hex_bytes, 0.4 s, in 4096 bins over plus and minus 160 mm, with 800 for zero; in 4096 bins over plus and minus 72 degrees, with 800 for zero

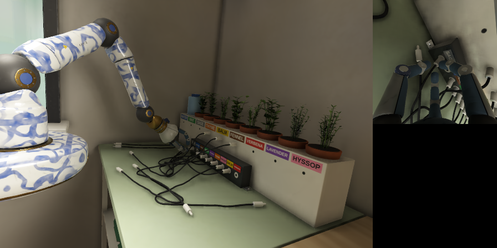R 14 272 962, 68 60 41, 70 -39 -59, 20, tips 0 -18 147, 15 9 147, -16 9 147. Base. Camera 321, 1 17 99, 100 -8 0

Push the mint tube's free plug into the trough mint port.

85E76D6DD8DA77467DDC6800800800800800800800800800800800800
